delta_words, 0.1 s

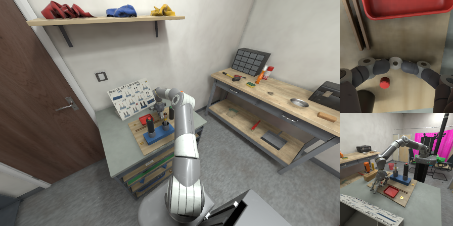R -99 791 813, -2 100 3, -41 -4 91, 17, tips 0 -23 158, 30 115 165, 0 18 160, -30 115 165. Camera 1658, 0 68 74, 100 0 0

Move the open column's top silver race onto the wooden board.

R up 4 tipaway 0 close 2t500501500i500499501m500499500r500499501
